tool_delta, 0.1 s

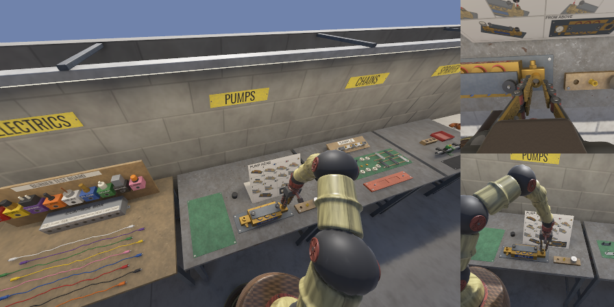R 377 957 518, 0 100 -1, 96 0 29, 24. Base. Camera 1058, 0 69 72, 100 0 0

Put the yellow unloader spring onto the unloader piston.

R495530493500500500505 B500500500
